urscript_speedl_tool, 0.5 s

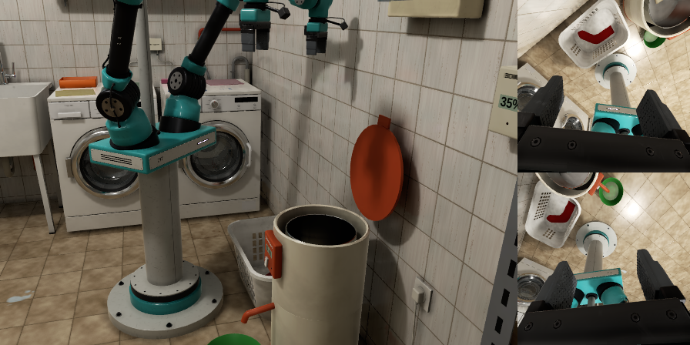R -8 89 1359, 0 100 0, -45 0 -89, 78. L 224 129 1769, 0 100 0, -45 0 -89, 94. Camera 1302, 0 34 94, 100 -1 0

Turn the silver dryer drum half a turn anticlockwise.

speedl(in_tool([0.066, -0.098, 0.205, 0.00, 0.00, -0.02]), a=5) # right
rq_move(77) # right
speedl(in_tool([0.000, 0.000, 0.000, 0.00, 0.00, 0.00]), a=5) # left
rq_move(0) # left
